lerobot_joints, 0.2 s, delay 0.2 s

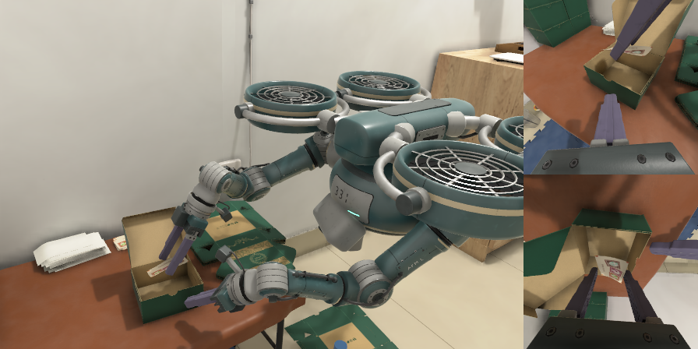R joints 59 20 -36 85 28 -98 36, 513 -171 470, 53 -5 -85, 10 100 0, 49. L joints 38 -14 -12 70 31 -67 140, 496 -80 415, 46 -68 -57, -83 -56 0, 0. Torso joints 39. Camera 756 581 1077, -49 -75 -44, -84 53 3
{"right_j1.pos": 58.9, "right_j2.pos": 19.6, "right_j3.pos": -36.3, "right_j4.pos": 84.8, "right_j5.pos": 28.4, "right_j6.pos": -98.1, "right_j7.pos": 36.2, "right_grip.pos": 61, "left_j1.pos": 38.4, "left_j2.pos": -13.5, "left_j3.pos": -11.8, "left_j4.pos": 70.1, "left_j5.pos": 31.2, "left_j6.pos": -66.7, "left_j7.pos": 140.0, "left_grip.pos": 0, "t1.pos": 38.5}

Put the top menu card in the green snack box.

{"right_j1.pos": 52.4, "right_j2.pos": 20.8, "right_j3.pos": -39.7, "right_j4.pos": 82.9, "right_j5.pos": 26.1, "right_j6.pos": -88.9, "right_j7.pos": 38.5, "right_grip.pos": 60, "left_j1.pos": 39.1, "left_j2.pos": -13.0, "left_j3.pos": -14.8, "left_j4.pos": 68.3, "left_j5.pos": 32.2, "left_j6.pos": -64.2, "left_j7.pos": 141.7, "left_grip.pos": 0, "t1.pos": 39.3}
